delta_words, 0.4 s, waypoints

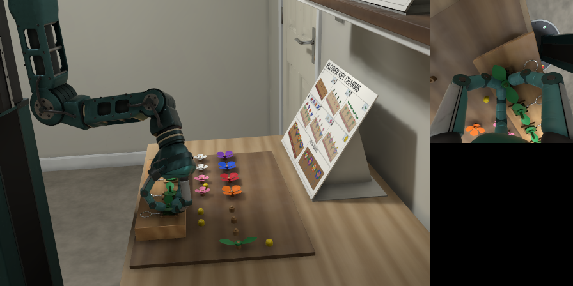R -125 543 998, -11 99 -6, -62 -2 79, 9, tips 0 -9 136, 20 11 137, -7 4 137. Base. Camera 592, -2 36 93, 100 5 0

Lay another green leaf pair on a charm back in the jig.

R right 0 open 8t500495500i505502500m495503500
